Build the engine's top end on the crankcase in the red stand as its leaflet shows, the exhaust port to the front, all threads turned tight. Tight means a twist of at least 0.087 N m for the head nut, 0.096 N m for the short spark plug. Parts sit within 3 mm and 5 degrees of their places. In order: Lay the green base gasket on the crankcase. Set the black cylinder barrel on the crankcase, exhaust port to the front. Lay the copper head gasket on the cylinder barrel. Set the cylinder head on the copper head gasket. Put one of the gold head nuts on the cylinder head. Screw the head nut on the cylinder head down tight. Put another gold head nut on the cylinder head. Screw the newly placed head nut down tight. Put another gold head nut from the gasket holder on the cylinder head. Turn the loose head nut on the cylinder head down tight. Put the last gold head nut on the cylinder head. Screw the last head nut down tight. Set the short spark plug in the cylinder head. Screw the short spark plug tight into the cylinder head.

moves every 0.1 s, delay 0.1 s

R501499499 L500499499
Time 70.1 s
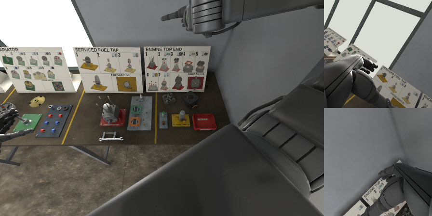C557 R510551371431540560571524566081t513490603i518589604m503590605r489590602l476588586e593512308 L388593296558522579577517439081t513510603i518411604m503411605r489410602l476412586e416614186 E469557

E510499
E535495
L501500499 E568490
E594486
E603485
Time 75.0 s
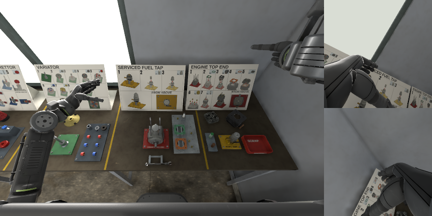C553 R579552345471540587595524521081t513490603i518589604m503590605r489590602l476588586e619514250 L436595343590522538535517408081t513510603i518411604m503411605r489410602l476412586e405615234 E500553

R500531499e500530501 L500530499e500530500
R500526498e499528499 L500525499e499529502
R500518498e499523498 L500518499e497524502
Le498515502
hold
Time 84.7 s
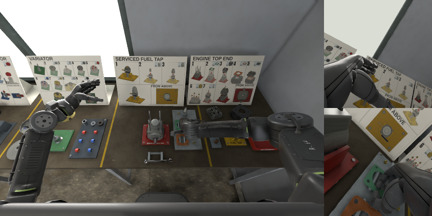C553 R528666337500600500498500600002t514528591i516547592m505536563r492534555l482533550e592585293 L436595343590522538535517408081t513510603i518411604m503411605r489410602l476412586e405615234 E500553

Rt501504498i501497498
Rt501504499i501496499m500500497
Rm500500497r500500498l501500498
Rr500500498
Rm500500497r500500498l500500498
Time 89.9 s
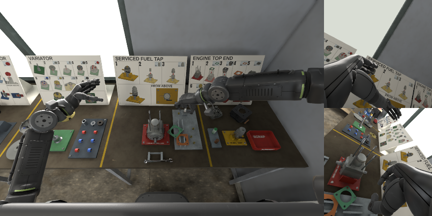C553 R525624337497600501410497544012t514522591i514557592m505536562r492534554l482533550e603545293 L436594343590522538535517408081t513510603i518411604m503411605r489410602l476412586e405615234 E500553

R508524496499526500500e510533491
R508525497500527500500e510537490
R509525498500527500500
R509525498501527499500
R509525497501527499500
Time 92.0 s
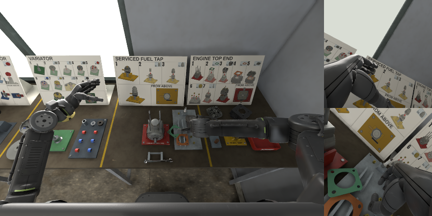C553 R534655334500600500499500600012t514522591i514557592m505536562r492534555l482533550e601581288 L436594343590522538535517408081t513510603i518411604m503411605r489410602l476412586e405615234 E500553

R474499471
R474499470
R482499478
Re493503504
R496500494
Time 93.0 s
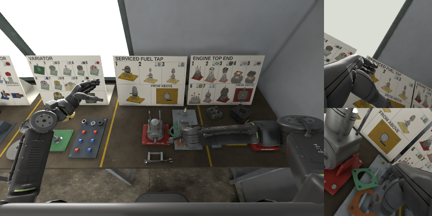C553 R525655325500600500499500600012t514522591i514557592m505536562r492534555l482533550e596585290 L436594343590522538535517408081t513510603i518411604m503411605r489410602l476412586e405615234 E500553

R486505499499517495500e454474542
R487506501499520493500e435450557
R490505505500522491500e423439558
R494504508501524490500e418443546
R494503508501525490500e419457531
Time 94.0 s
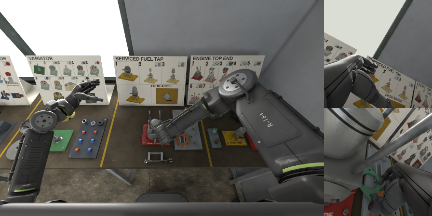C553 R518660327518598495551495586012t514522591i514557592m505536562r492534555l482533550e548563311 L436595343590522538535517408081t513510603i518411604m503411605r489410602l476412586e405615234 E500553

R493506502500517494500e464503495
R493509502
R495515505
R498519504
R500516502t500501500i500499500
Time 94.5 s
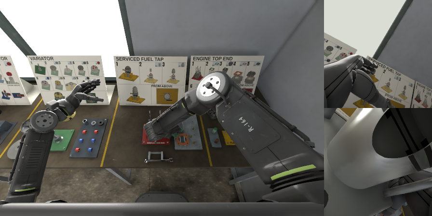C553 R515663328522597493565491576012t514522591i514557592m505536562r492534555l482533550e539566310 L436595343590522538535517408081t513510603i518411604m503411605r489410602l476412586e405615235 E500553

Rt500505500i500495500
hold
R501503501i501495500
Ri501495500
Ri501495500
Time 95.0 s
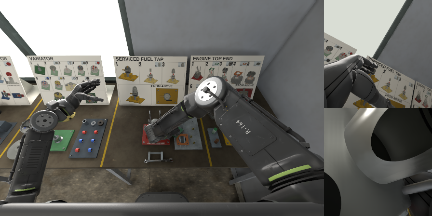C553 R514666329521598494564491576005t514527591i515552592m505536562r492534555l482533550e538568310 L436595343590522538535517408081t513510603i518411604m503411605r489410602l476412586e405615235 E500553

Rt500501500i500495500
Rt500502500i500495500
Rt500504500i500495500
Rt501501499i501498499
Rt501504497i501496497m500500498r500500499l500500499
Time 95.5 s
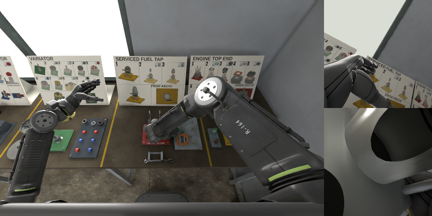C553 R514666329521598494564491576001t514528592i515547593m505536562r492534555l482533550e538568310 L436595343590522538535517408081t513510603i518411604m503411605r489410602l476412586e405615235 E500553

Ri501496496m500500497r500500498l501500498
Rt501506497i501494497
Rm500500497r500500498l501500498
Rm500500497r500500498l500500498
Rr500500498l500500498
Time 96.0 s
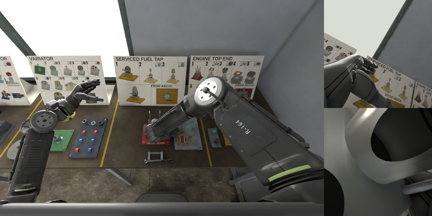C553 R514666329521598494564491576001t514527591i516546592m505536559r492534553l483533548e538568310 L436595343590522538535517408081t513510603i518411604m503411605r489410602l476412586e405615235 E500553

Rm500500497r500500498l500500498
hold
Rm500501498r499500498l500501498
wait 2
R501497500r500501499l500501499
R501491501
R501480501e499484503
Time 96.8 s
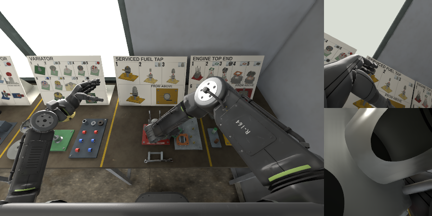C553 R514666329521598494564491576002t514527591i516546592m505537554r491534549l482534544e538568309 L436595343590522538535517408081t513510603i518411604m503411605r489410602l476412586e405615235 E500553

R500469501e501473505
R500464501497496500500e506469506
R500466500495489501500e517471507
R500471500495482501500e522476506
R500476499496478502500e525482505
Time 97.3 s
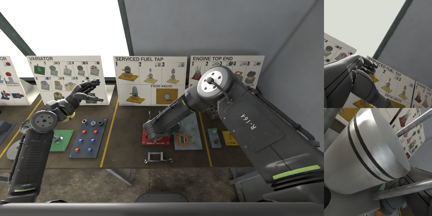C553 R515656328522597494559492580002t514527591i516546593m505537554r492535548l482535544e542558311 L436595343590522538535517408081t513510603i518411604m503411605r489410602l476412586e405615234 E500553

R500478499497476503500
R501479499497475503500
R501479499498474503500
R501479498498474503500
R501479498498474503500e526477500
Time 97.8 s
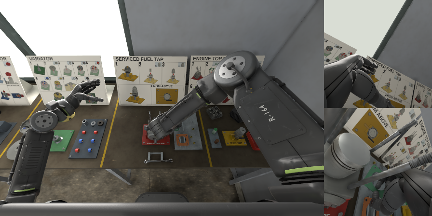C553 R514649329521598496534496594002t514527591i516546593m505537554r492535548l482535544e548551312 L436595343590522538535517408081t513510603i518411604m503411605r489410602l476412586e405615234 E500553

R501480498497474503500e532482499
R501480498497474503500e537488497
R501480498498474503500e540491496
R501479499498474504500e542492494
R501479499498474504500e544495492
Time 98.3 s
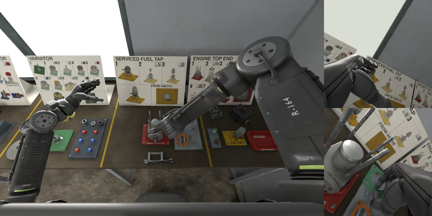C553 R514641328518598500500500600002t514527591i516546593m505537554r492535548l482535544e560544312 L436594343590522538535517408081t513510603i518411604m503411605r489410602l476412586e405615234 E500553

R501480499498474504500e542494491
R501480499498474503500e543497489
R501479500498474503500e543497487
R501480500498474504500e540497486
R502480500498474504500e537496485
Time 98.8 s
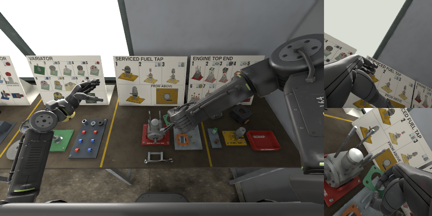C553 R514633329514599502466502594002t514527591i516546593m505537554r492535548l482535544e576542308 L436594343590522538535517408081t513510603i518411604m503411605r489410602l476412586e405615234 E500553

R502480499498474504500e536496484
R501479499498474504500e533495484
R501480499498474504500i500495497e527494485
R501482500498474504500e521492487
R501486500498474503500e517492489
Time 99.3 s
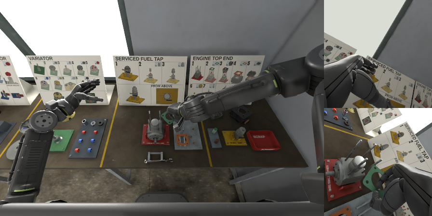C553 R514626329508600503436503577002t514527591i516546593m505537554r492535548l482535544e589540303 L436594343590522538535517408081t513510603i518411604m503411605r489410602l476412586e405615234 E500553

R501488500498473504500i501494497r500501500e511488491
R501490501498474504500e501480495
R502489503498476504500
R503489503497478503500e475456501
R503488509499480503500e478464501
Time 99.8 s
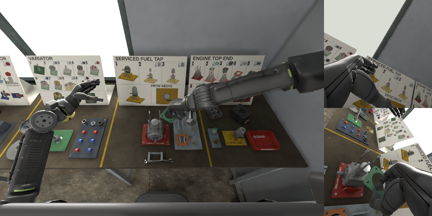C553 R514621329503600502414502551002t515527591i515546593m505537554r492536548l482535543e592535299 L436594343590522538535517408081t513510603i518411604m503411605r489410602l476412586e404615234 E500553

R505488516501480503500e511510496
R508489521501479503500e531545493
R512493519499476503500e535561493
R514495517497474504500
R511496513497476504500
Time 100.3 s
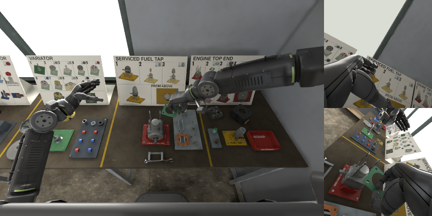C553 R516618335500600501403500522002t515527591i515546593m505537554r492536548l482535543e596541298 L436594343590522538535517408081t513510603i518411604m503411605r489410602l476412586e405615234 E500553

R507497510498480504500
R504498506499487503500
R502499503
hold
Rt499505498i501495497l500500501
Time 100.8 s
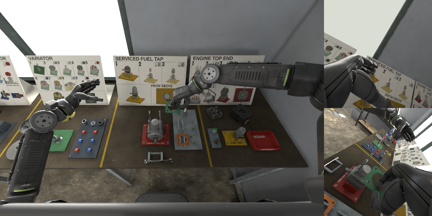C553 R519617339496600498400496501002t515527591i515546593m505537554r492536548l482535543e598549298 L436594343590522538535517408081t513510603i518411604m503411605r489410602l476412586e405615234 E500553

Rt499504498i501496497m500500501r500499501l500499501
Rm500500502r500499502l501499502
R497499498t501504498
R487499495500499498500m500500502
R474500490499498495500
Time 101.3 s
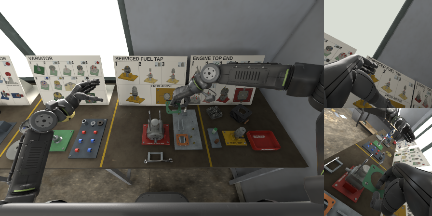C553 R518617339496600498400496501002t513527591i516546592m505537556r492535550l482534545e597549298 L436594343590522538535517408081t513510603i518411604m503411605r489410602l476412586e404615234 E500553

R464500487499497493500e468488519
R458500485498497492500e461485521
R457500484498497493500e459486520
R459500485498498493500e460487517
R468502488499498495500e467492513
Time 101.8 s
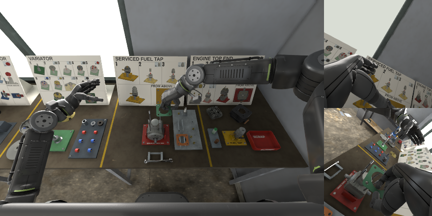C553 R506617335504600496400504498002t514527591i516546592m505537557r492535550l482534546e587545304 L436595343590522538535517408081t513510603i518411604m503411605r489410602l476412586e405615234 E500553

R478503491
R489507494500499498500
R495509496
R499507498
hold
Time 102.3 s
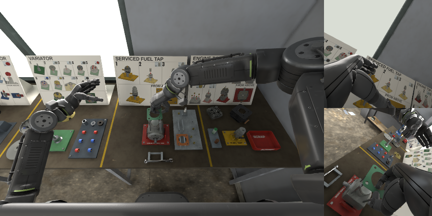C553 R498619332509599495401509496002t514527591i516546592m505537557r492535550l482534546e578543308 L436594343590522538535517408081t513510603i518411604m503411605r489410602l476412586e405615234 E500553

hold
hold
R501500499500501500500
R501499498500504497500
R501499498499507494500
R501499498499507494500
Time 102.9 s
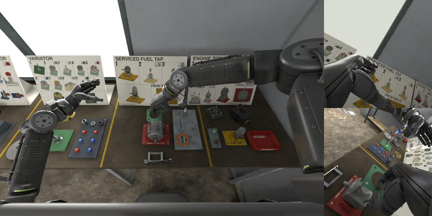C553 R498620332510599495401510497002t514527591i516546592m505537557r492535550l482534546e577543308 L436594343590522538535517408081t513510603i518411604m503411605r489410602l476412586e405615234 E500553

hold
hold
R502499498500501499500
hold
R501499499
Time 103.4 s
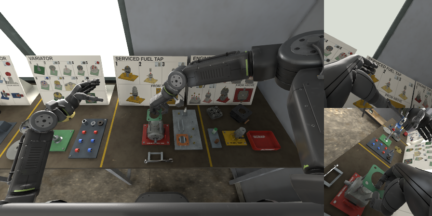C553 R498620331515599493401515503002t514527591i516546592m505537557r492535550l482534546e575540308 L436594343590522538535517408081t513510603i518411604m503411605r489410602l476412586e405615234 E500553

hold
hold
R501500499
R501501498t501505498i501497499
R501502498
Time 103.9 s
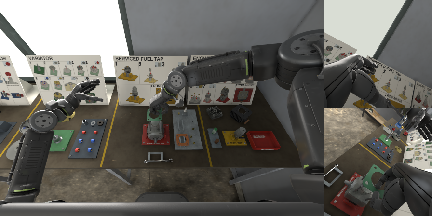C553 R498620331515599493401515503002t514527591i516546592m505537557r492535550l482534546e575540308 L436594343590522538535517408081t513510603i518411604m503411605r489410602l476412586e405615234 E500553

R500502498
R500502498
hold
R501501498
R501501498
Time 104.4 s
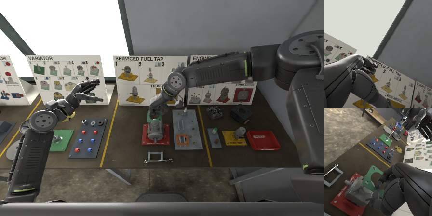C553 R498621331515599493401515503002t514528591i516546593m505537557r492535550l482534546e574540308 L436594343590522538535517408081t513510603i518411604m503411605r489410602l476412586e405615234 E500553

R502501499
hold
R501501500
hold
R500501500
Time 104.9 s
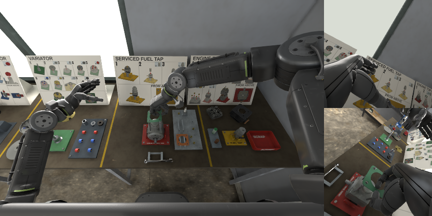C553 R498621331515599493401515503002t514528591i516546593m505537557r492535550l482534546e574541308 L436594343590522538535517408081t513510603i518411604m503411605r489410602l476412586e405615234 E500553

hold
R500501499
hold
R500501498
hold
R501501498
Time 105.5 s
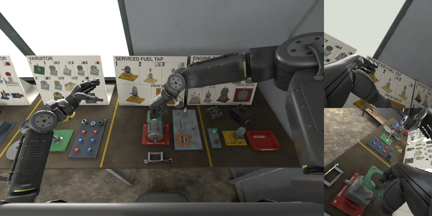C553 R498622331515599493401515503002t514528591i516546593m505537557r492535550l482534546e574541308 L436594343590522538535517408081t513510603i518411604m503411605r489410602l476412586e405615234 E500553

R502501498500500501500
Ri500496497
R502501499500500502500t501505498i500495497m500500499
R501501500501500503500i500496497r500500499
R501501501501500503500t501504498i500496498
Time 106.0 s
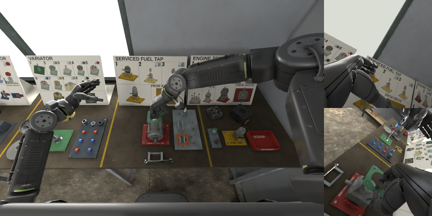C553 R498622331514599493401514503002t514527591i516546593m505537557r492535550l482534546e575542308 L436594343590522538535517408081t513510603i518411604m503411605r489410602l476412586e405615234 E500553

R500501500500500503500r499500500
R500502499500500503500m500500501r500500501
R501502499500500503500
R501502499500500503500
hold
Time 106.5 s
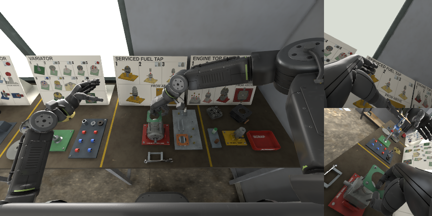C553 R498623331510599493401511503002t514527591i515546592m505537557r492535551l482534546e576544308 L436594343590522538535517408081t513510603i518411604m503411605r489410602l476412586e405615234 E500553

hold
hold
hold
R501501498503500503500
R501503498506499506500e506500498
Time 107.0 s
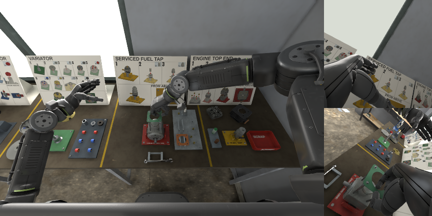C553 R498623331509599493400509503002t514527591i515546592m505537557r492535551l482534546e577545308 L436594343590522538535517408081t513510603i518411604m503411605r489410602l476412586e405615234 E500553

R501506498507499506500
R501508498
R501510499503500503500
R501511499
R501509499
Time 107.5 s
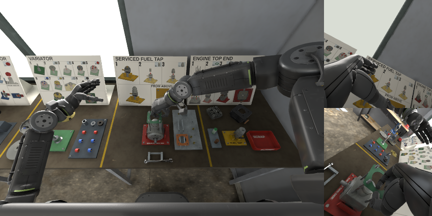C553 R498626331503600500400503502002t514527591i515546592m505537557r492535551l482534546e579545307 L436595343590522538535517408081t513510603i518411604m503411605r489410602l476412586e405615234 E500553

hold
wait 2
Ri501498499
Rt500501500i500499500
Rt500499500i500501500
Rt500498500
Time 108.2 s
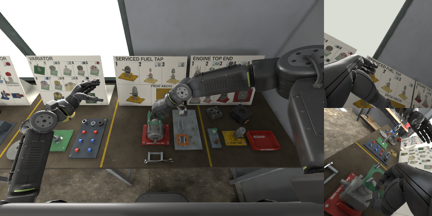C553 R498628331502600500400502503002t514527591i516546593m505537557r492535550l482534546e579547308 L436595343590522538535517408081t513510603i518411604m503411605r489410602l476412586e405615234 E500553

Rt500497500i500503500
Rt500497500i499503500
Rt500495500i499507500m500500501r500500501l500500501
Rt500498499i499506499m500499503r500500502
Rt500501499l500500501
